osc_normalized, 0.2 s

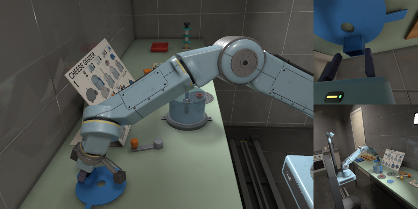R 785 109 57, 42 -6 -91, 13 99 0, 61. Base. Camera 526 567 536, 10 -87 -49, -99 -10 -4

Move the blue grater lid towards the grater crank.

[0.010, -0.013, -0.074, 0.000, 0.000, 0.000, -0.69, 0.000, 0.000, 0.000]
